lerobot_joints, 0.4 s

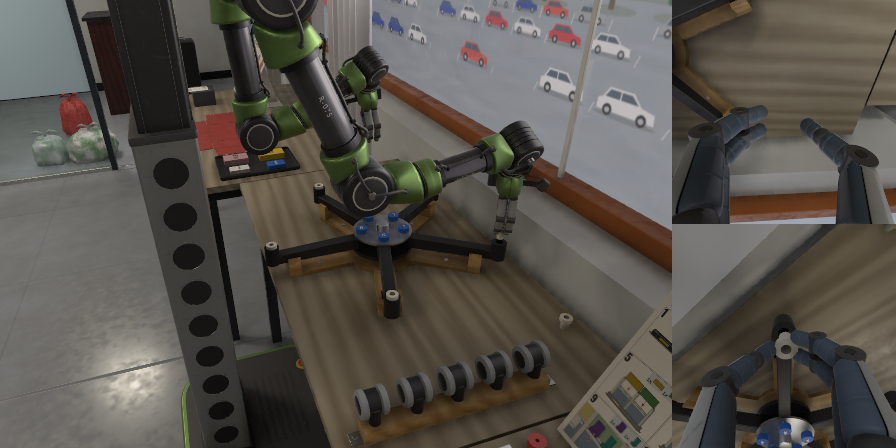R joints 1 16 85 32 -81 122, 595 -175 131, -3 -3 -100, -52 -85 4, 15, tips 0 -16 145, 12 16 146, -12 16 146. L joints 0 -3 123 -44 -103 -111, 448 300 222, 11 4 -99, 10 99 6, 36, tips 0 27 145, 12 -26 146, -12 -27 147. Torso joints 658. Base. Camera -85 -1026 740, 26 83 -50, 95 -32 -3
{"right_j1.pos": 0.9, "right_j2.pos": 15.7, "right_j3.pos": 85.4, "right_j4.pos": 32.3, "right_j5.pos": -81.2, "right_j6.pos": 121.6, "right_grip.pos": 12, "right_thumb_x.pos": 0.0, "right_thumb_y.pos": -16.3, "right_thumb_z.pos": 145.2, "right_index_x.pos": 11.5, "right_index_y.pos": 15.6, "right_index_z.pos": 146.2, "right_middle_x.pos": -11.5, "right_middle_y.pos": 16.4, "right_middle_z.pos": 146.4, "left_j1.pos": -0.1, "left_j2.pos": -3.1, "left_j3.pos": 123.0, "left_j4.pos": -43.7, "left_j5.pos": -103.3, "left_j6.pos": -110.7, "left_grip.pos": 29, "left_thumb_x.pos": 0.0, "left_thumb_y.pos": 27.0, "left_thumb_z.pos": 145.5, "left_index_x.pos": 11.5, "left_index_y.pos": -26.1, "left_index_z.pos": 146.3, "left_middle_x.pos": -11.5, "left_middle_y.pos": -26.5, "left_middle_z.pos": 147.0, "t1.pos": 657.8, "forward.pos": 0.0, "left.pos": 0.0, "turn_left.pos": 0.0}

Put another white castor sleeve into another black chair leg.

{"right_j1.pos": 0.9, "right_j2.pos": 15.6, "right_j3.pos": 84.7, "right_j4.pos": 32.6, "right_j5.pos": -80.3, "right_j6.pos": 120.9, "right_grip.pos": 1, "right_thumb_x.pos": 0.0, "right_thumb_y.pos": -6.5, "right_thumb_z.pos": 141.9, "right_index_x.pos": 11.5, "right_index_y.pos": 7.6, "right_index_z.pos": 143.3, "right_middle_x.pos": -11.5, "right_middle_y.pos": 7.6, "right_middle_z.pos": 143.4, "left_j1.pos": -0.1, "left_j2.pos": -3.0, "left_j3.pos": 122.9, "left_j4.pos": -43.7, "left_j5.pos": -103.3, "left_j6.pos": -110.7, "left_grip.pos": 29, "left_thumb_x.pos": 0.0, "left_thumb_y.pos": 26.7, "left_thumb_z.pos": 145.4, "left_index_x.pos": 11.5, "left_index_y.pos": -26.2, "left_index_z.pos": 146.2, "left_middle_x.pos": -11.5, "left_middle_y.pos": -27.1, "left_middle_z.pos": 146.9, "t1.pos": 657.8, "forward.pos": 0.0, "left.pos": 0.0, "turn_left.pos": 0.0}
